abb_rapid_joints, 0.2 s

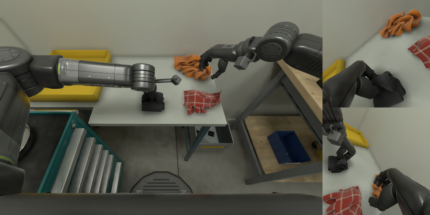R joints 92 62 -89 113 82 -45 12, 486 -183 162, 13 11 -99, 73 66 17, 39, tips 15 20 124, 21 74 125, 4 73 125, -12 74 122, -27 76 109. L joints 87 26 -101 110 48 -80 94, 459 41 46, -5 0 -100, -100 -3 5, 3, tips 15 -33 125, 21 -51 126, 4 -51 126, -12 -49 122, -28 -78 109. Torso joints 328. Base. Head 0 55. Camera 73 -1 528, 56 0 -83, 0 -100 0
T_ROB_R: MoveAbsJ [91.6,62.3,-89.0,112.9,81.6,-45.0,12.4], vmax, fine, tool0;
T_ROB_R: g_MoveTo 38.5;
T_ROB_R: Set_thumb [15.1,20.0,124.4];
T_ROB_R: Set_index [21.2,73.7,125.4];
T_ROB_R: Set_middle [4.1,73.4,125.0];
T_ROB_R: Set_ring [-12.5,73.7,121.6];
T_ROB_R: Set_little [-27.1,75.7,109.1];
T_ROB_L: MoveAbsJ [87.3,25.7,-101.1,109.9,47.6,-79.7,93.7], vmax, fine, tool0;
T_ROB_L: g_MoveTo 3.2;
T_ROB_L: Set_thumb [14.9,-32.9,124.7];
T_ROB_L: Set_index [20.8,-51.3,125.9];
T_ROB_L: Set_middle [3.8,-50.9,125.9];
T_ROB_L: Set_ring [-12.3,-48.5,122.0];
T_ROB_L: Set_little [-27.8,-78.3,109.2];
Set_torso [328.2];
Set_base [0.0,0.0,0.0];
Set_head [0.1,55.0];

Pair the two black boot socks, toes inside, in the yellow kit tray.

T_ROB_R: g_MoveTo 38.7;
T_ROB_R: Set_thumb [15.2,19.4,124.4];
T_ROB_R: Set_index [20.9,73.1,125.8];
T_ROB_R: Set_middle [3.9,73.1,124.9];
T_ROB_R: Set_ring [-12.6,73.3,121.4];
T_ROB_R: Set_little [-27.1,75.8,109.1];
T_ROB_L: g_MoveTo 21.8;
T_ROB_L: Set_thumb [14.9,-22.9,124.7];
T_ROB_L: Set_index [20.8,-68.3,126.9];
T_ROB_L: Set_middle [3.8,-68.9,126.9];
T_ROB_L: Set_ring [-13.3,-70.5,122.0];
T_ROB_L: Set_little [-27.8,-76.0,109.2];
